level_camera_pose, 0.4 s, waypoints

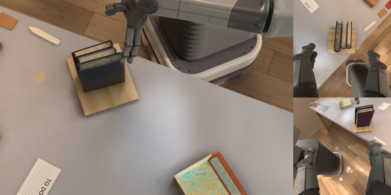R -126 1066 1007, 42 62 -66, -89 17 -41, 126, tips 0 -75 146, 12 74 147, -12 74 147. L -53 1117 617, -39 91 -14, -33 0 94, 126, tips 0 75 146, 12 -74 146, -12 -74 147. Camera 1369, 2 93 37, 100 -2 0
R469766502542562434411517459126t500500500i500500500m500500500 L487779404461591486467500594126t500500500i500500500m500500500

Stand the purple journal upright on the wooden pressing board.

R469766502542562434410516459126 Lt500501499
